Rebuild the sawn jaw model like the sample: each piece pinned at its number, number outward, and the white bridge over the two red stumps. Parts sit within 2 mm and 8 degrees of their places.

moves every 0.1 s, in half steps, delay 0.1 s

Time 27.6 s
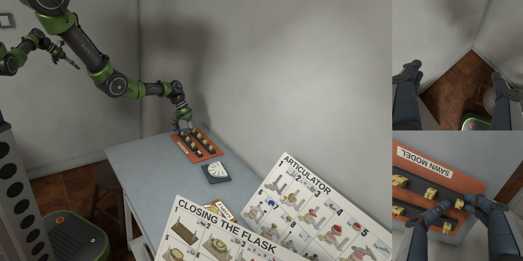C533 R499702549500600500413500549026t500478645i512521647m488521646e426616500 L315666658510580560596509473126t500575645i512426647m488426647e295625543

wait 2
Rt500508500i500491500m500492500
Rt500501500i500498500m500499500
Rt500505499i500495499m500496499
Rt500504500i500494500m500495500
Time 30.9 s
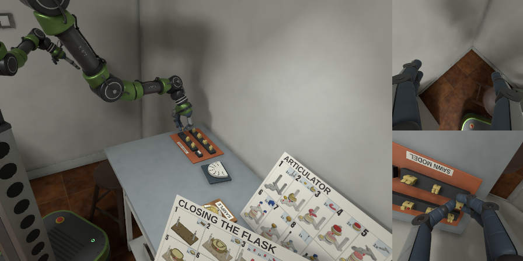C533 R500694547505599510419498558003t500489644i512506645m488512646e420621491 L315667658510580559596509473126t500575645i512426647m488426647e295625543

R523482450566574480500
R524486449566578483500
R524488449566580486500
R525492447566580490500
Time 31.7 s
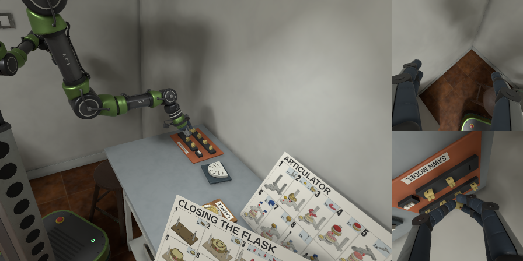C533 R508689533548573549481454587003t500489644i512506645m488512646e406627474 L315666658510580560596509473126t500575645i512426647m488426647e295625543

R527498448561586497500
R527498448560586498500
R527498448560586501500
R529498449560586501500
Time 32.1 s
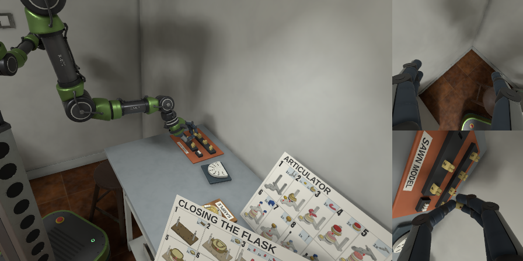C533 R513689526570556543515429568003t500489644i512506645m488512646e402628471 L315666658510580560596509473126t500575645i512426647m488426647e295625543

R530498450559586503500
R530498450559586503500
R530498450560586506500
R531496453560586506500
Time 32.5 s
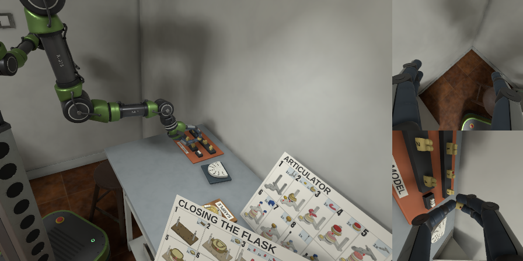C533 R518688518586546524539413530003t500489644i512506645m488512646e403628471 L315666658510580560596509473126t500575645i512426647m488426647e295625543

R531496453559586507500
R531498453557588509500
R531498453559588510500
R531498453558588512500
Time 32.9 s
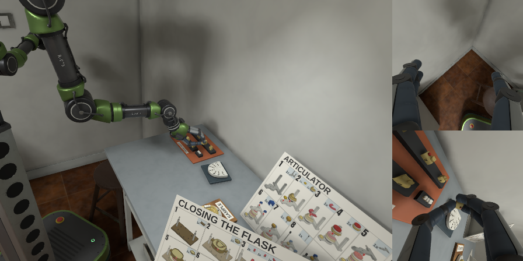C533 R523688510589546497545412483003t500489644i512506645m488512646e406627472 L315666658510580560596509473126t500575645i512426647m488426647e295625543

R532496454558586512500
R532498454558586512500
R532496454558586512500
R531498456557586513500
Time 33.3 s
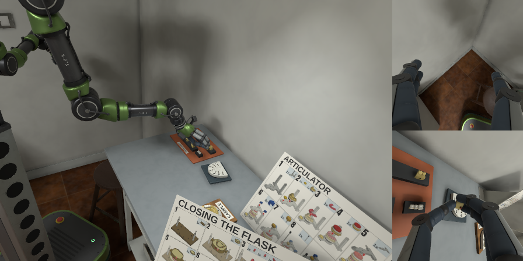C533 R528688503579555473531427440003t500489644i512506645m488512646e412626474 L315666658510580560596509473126t500575645i512426647m488426647e295625543

R531496456558586515500
R531498456557586516500
R532498454559586517500
R532496454559586517500
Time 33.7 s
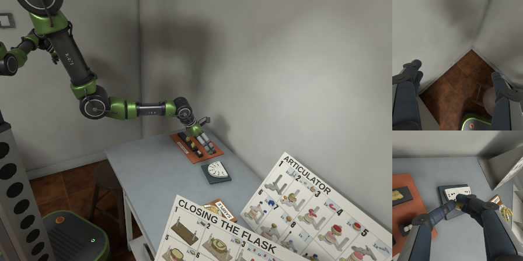C533 R532688496559570461501451413003t500489644i512506645m488512646e420624475 L315666658510580560596509473126t500575645i512426647m488426647e295625543

R532498454558586519500
R532498454557586521500
R532500454557584521500
R531500453555584522500
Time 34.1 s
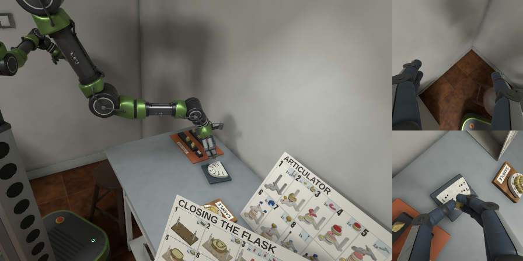C533 R536688490537585462468474409003t500489644i512506645m488512646e427622474 L315666658510580560596509473126t500575645i512426647m488426647e295625543

R531502453557584523500
R531502453556584525500
R526508457551578524500
R521514463543566523500
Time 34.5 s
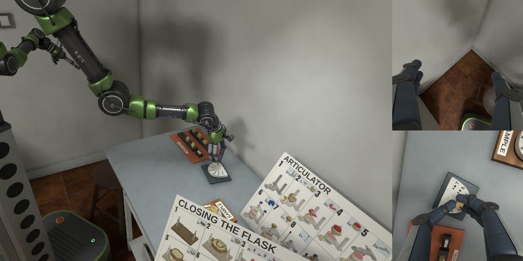C533 R541690483510598482428494430003t500489644i512506645m488512646e440616470 L315666658510580560596509473126t500575645i512426647m488426647e295625543

R514520473529546518500
R507522483516528512500
R503518492
hold
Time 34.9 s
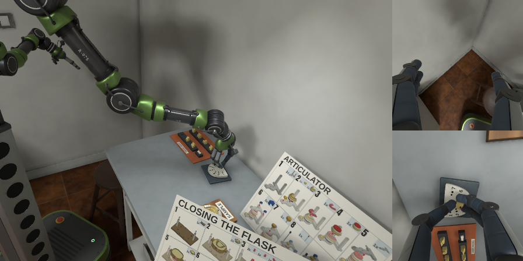C533 R543693479498600497414497450003t500489644i512506645m488512646e447612468 L315666658510580560596509473126t500575645i512426647m488426647e295625543

hold
R496500499
hold
hold
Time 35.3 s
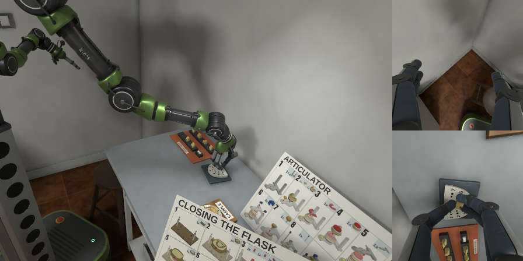C533 R543694479497600498413496451003t500489644i512506645m488512646e447612468 L315666658510580560596509473126t500575645i512426647m488426647e295625543

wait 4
R496496499
hold
hold
Rm500494498
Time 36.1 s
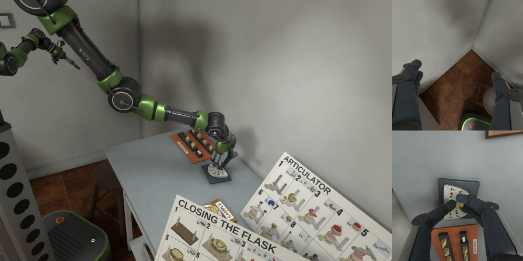C533 R543694479497600498413496451003t500489644i512506645m488512646e447612468 L315666658510580560596509473126t500575645i512426647m488426647e295625543

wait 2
R498506499500498503500
R498512499
R498516499500498503500
R498516499
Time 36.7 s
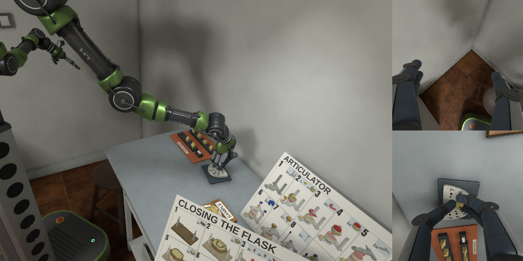C533 R543696479496600498414495450003t500489644i512506645m488512646e448611468 L315666658510580560596509473126t500575645i512426647m488426647e295625543

R498514499
R496510499
R496508499
R496506499
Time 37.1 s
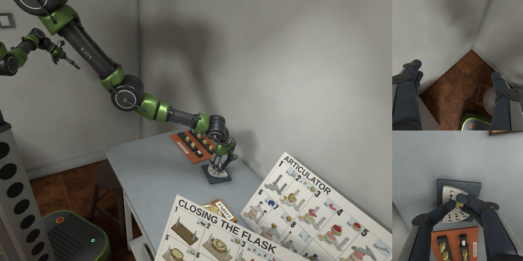C533 R543698479496600498414495450003t500489644i512506645m488512646e449610468 L315666658510580560596509473126t500575645i512426647m488426647e295625543

hold
R498502499
hold
hold
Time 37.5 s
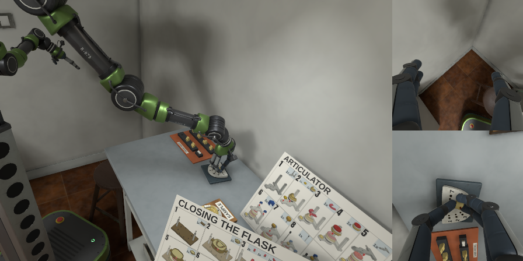C533 R543698479496600498414495450003t500489644i512506645m488512646e450609468 L315666658510580560596509473126t500575645i512426647m488426647e295625543

hold
R498492499
R497484498
R497480498
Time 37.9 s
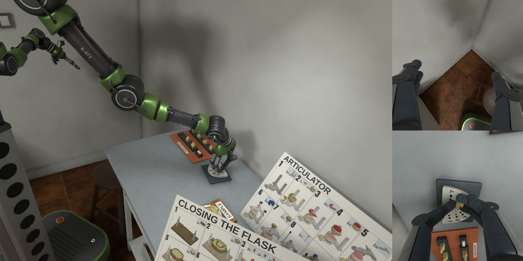C533 R543698479496600498414495450003t500489644i512506645m488512646e449610468 L315666658510580560596509473126t500575645i512426647m488426647e295625543

R498482499
hold
R498492499
hold
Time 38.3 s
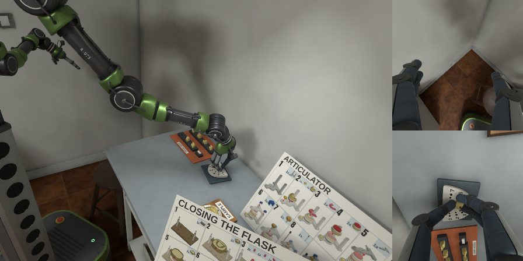C533 R543696479496600498414495450003t500489644i512506645m488512646e448611468 L315666658510580560596509473126t500575645i512426647m488426647e295625543

hold
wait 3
R496504499
R497510498
R498514499
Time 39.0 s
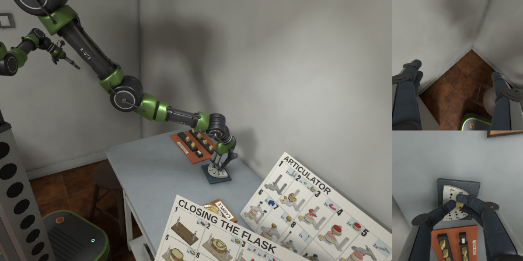C533 R543696479496600498414495450003t500489644i512506645m488512646e449610468 L315666658510580560596509473126t500575645i512426647m488426647e295625543

R498512499
R498508499
R498506499
hold
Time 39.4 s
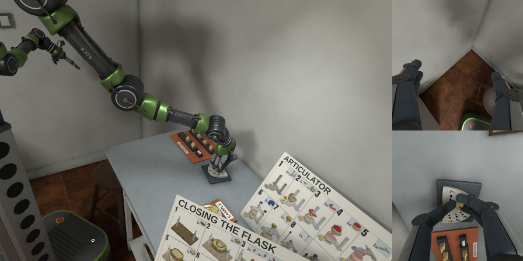C533 R543698479496600498414495450003t500489644i512506645m488512646e450610468 L315666658510580560596509473126t500575645i512426647m488426647e295625543

hold
hold
hold
R496500499
R496502499
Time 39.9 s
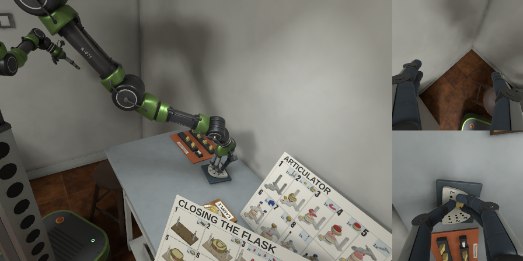C533 R543698479496600498414495450003t500489644i512506645m488512646e450609468 L315666658510580560596509473126t500575645i512426647m488426647e295625543

R496506499
R498506499
R498506499
R498504499
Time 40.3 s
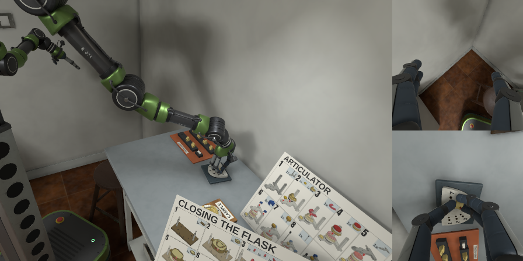C533 R543700479496600498414495450003t500489644i512506645m488512646e451609468 L315666658510580560596509473126t500575645i512426647m488426647e295625543

hold
hold
hold
hold
Rt500501500m500497499
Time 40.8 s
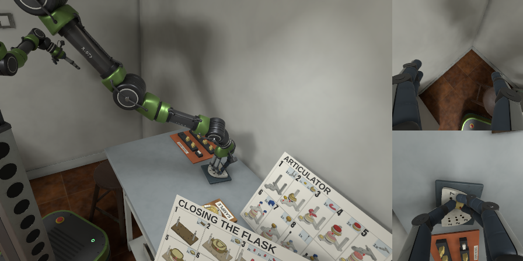C533 R543700479496600498414495450003t500489644i512506645m488512646e451608468 L315666658510580560596509473126t500575645i512426647m488426647e295625543

Rt500501500m500499500
Rt500499500i500502500m500502500
Rt500497500i500503500m500503500
Rt500496500i500505500m500504500
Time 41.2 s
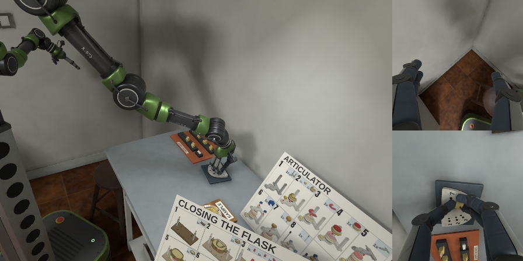C533 R543700479496600498414495450005t500488645i512506645m488514647e451608468 L315666658510580560596509473126t500575645i512426647m488426647e295625543

Rt500494500i500509501m500505500
Ri500509501m500503500
Rt500497501i500507501
Rt500498501i500504501
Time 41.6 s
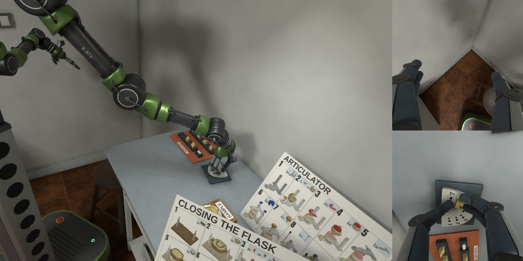C533 R543700479496600498414495450017t500482645i512515646m488518646e451608468 L315666658510580560596509473126t500575645i512426647m488426647e295625543

hold
R497494500
R496488499i500501500
R496476499
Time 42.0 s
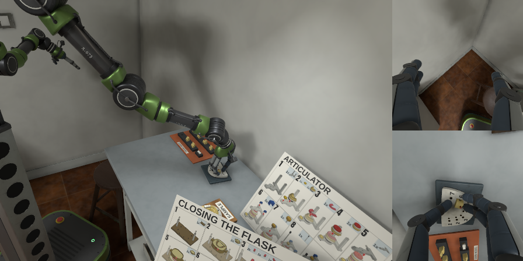C533 R543700479496600498414495450020t500481646i512518647m488518646e451609468 L315666658510580560596509473126t500575645i512426647m488426647e295625543

R497464498
R498448499
R498436499
R493438503498494503500
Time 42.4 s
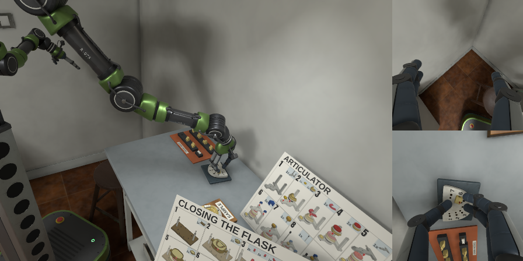C533 R543694479496600498414495450020t500481646i512518646m488518646e447611468 L315666658510580560596509473126t500575645i512426647m488426647e295625543

R486452512493480503500
R475468521485462507500
R464476533480440508500
R458474539474422509500
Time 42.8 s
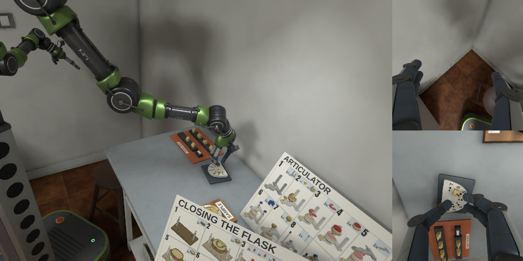C533 R540687481494599491423490438020t500481646i512518646m488518646e445613469 L315666658510580560596509473126t500575645i512426647m488426647e295625543

R455472542473410507500
R457470540471404506500
R459472537472402505500
R463472535473400503500
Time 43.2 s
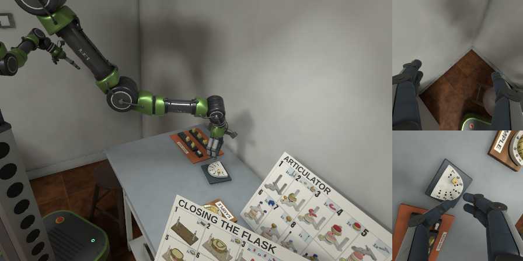C533 R534683487499597474461476411020t500481646i512518646m488518646e443614473 L315666658509580560596509473126t500575645i512426647m488426647e295625543

R467472536474400501500
R472472536476400500500
R474474536477400498500
R474478536478400497500
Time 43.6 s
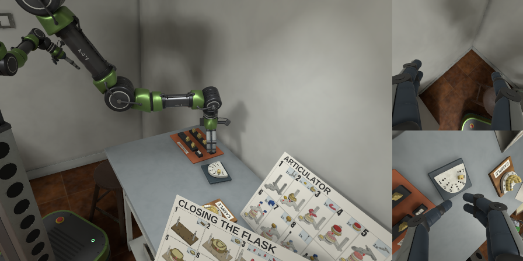C533 R530679493516592465510463408020t500481646i512518646m488518646e439616476 L315666658510580560596509473126t500575645i512426647m488426647e295625543

R477478535479400495500
R478480538479400495500
R479482539480400493500
R480482542479400492500
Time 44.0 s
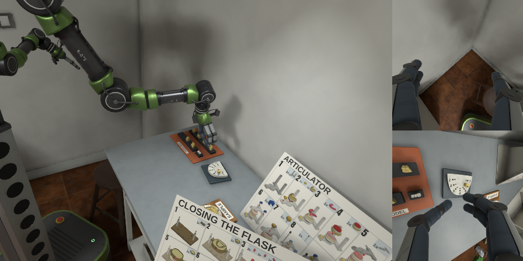C533 R528676498536588469553453430020t500481646i512518646m488518646e434618478 L315666658510580560596509473126t500575645i512426647m488426647e295625543

R479486544480398491500
R478486545481398489500
R476488547481398489500
R476488547479400488500
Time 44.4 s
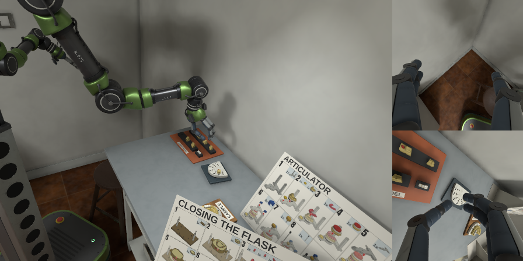C533 R525674506554583484578444471020t500481646i512518646m488518646e428621479 L315666658510580560596509473126t500575645i512426647m488426647e295625543

R477490550479400488500
R476490551480400486500
R475492553480400486500
R473492555479400485500
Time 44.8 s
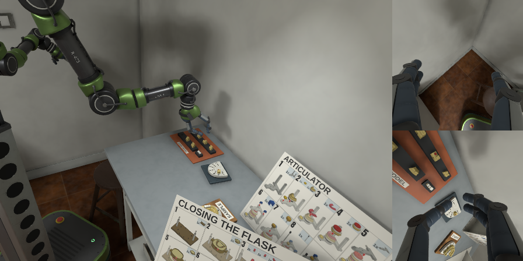C533 R522673514562578507576438519020t500481646i512518646m488518646e422623479 L315666658510580560596509473126t500575645i512426647m488426647e295625543

R471494558476400485500
R472492561476400485500
R469496561475400487500
R468494563475400487500
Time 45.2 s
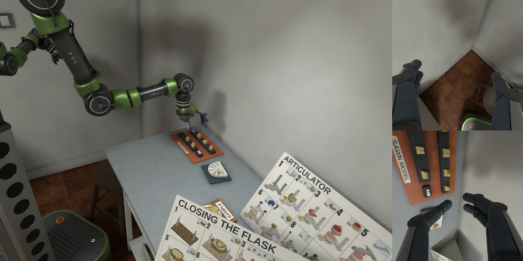C533 R518672524558576530550438561020t500481646i512518646m488518646e418624479 L315666658510580560596509473126t500575645i512426647m488426647e295625543

R468496563472400487500
R465496563472402487500
R464498565471402489500
R462498567471402489500
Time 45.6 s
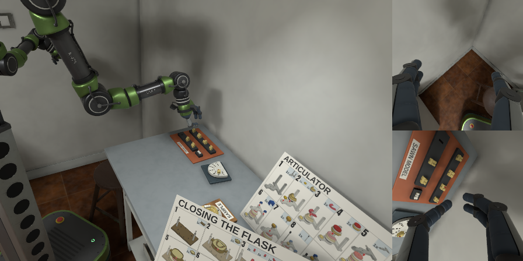C533 R513671535543578545507447585020t500481646i512518646m488518646e416624480 L315666658510580560596509473126t500575645i512426647m488426647e295625543

R462496567471402489500
R466496562473408490500
R471494555474420491500
R477496543480438493500
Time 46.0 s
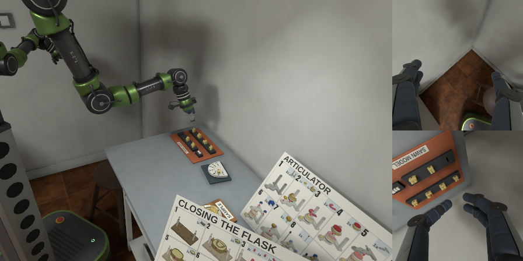C533 R508671545523584549462461584020t500481646i512518646m488518646e417624483 L315666658510580560596509473126t500575645i512426647m488426647e295625543

R482496529486456495500
R488498516492474497500
hold
hold
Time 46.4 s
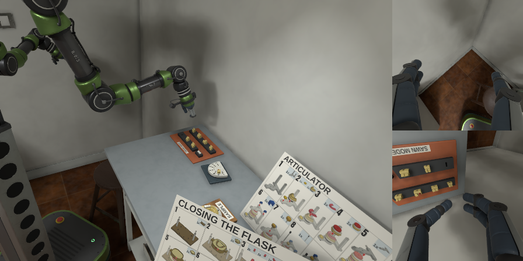C533 R506671549516587548446467577020t500481646i512518646m488518646e418623484 L315666658510580560596509473126t500575645i512426647m488426647e295625543

R498498499
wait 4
R500498497
hold
hold
R495498507494486498500
R492496519491472496500
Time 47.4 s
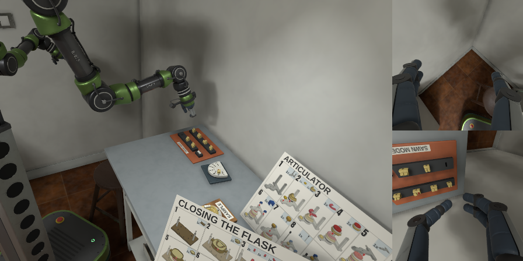C533 R506671549515587548445467577020t500481646i512518646m488518646e418623485 L315666658510580560596509473126t500575645i512426647m488426647e295625543

R482494539483448493500
R476490554477430491500
R470486567471416489500
R468480576469408488500
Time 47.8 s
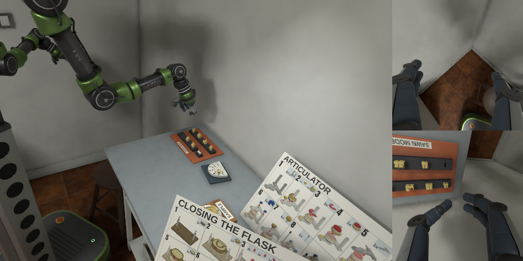C533 R503670555506590542426476563020t500481646i512518646m488518646e420622488 L315666658510580560596509473126t500575645i512426647m488426647e295625543

R468476580468406487500
R467470584469404485500
R468466590469404485500
R467460594470404484500
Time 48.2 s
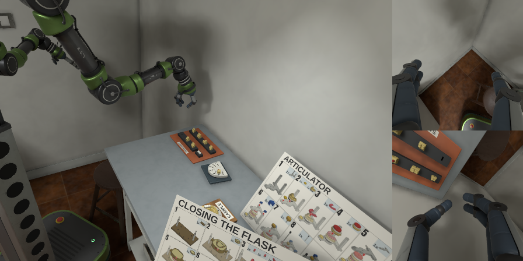C533 R498667567495596526403489522020t500481646i512518646m488518646e423618496 L315666658510580560596509473126t500575645i512426647m488426647e295625543

R466454599473404483500
R465450601474408481500
R468452593477418484500
R472456581483432486500
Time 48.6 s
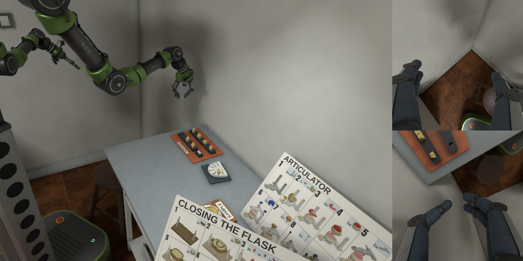C533 R493661582495600508404497474020t500481646i512518646m488518646e425613507 L315666658510580560596509473126t500575645i512426647m488426647e295625543

R478466558488452489500
R485476538493468493500
R492486519
hold
